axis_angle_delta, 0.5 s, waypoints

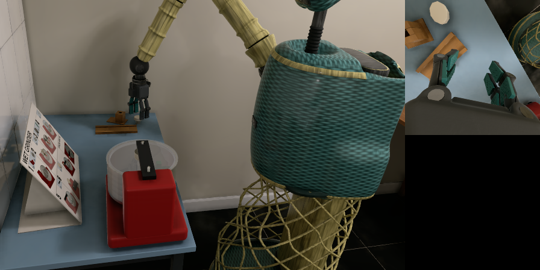R 635 -418 119, 0 1 -100, -66 75 1, 68. Base. Camera 563 1140 861, -14 -87 -47, -99 10 9

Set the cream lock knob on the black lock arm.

position: 1.1 -12.9 -5.1; rotation: -0.07 -0.02 -1.00 12.2
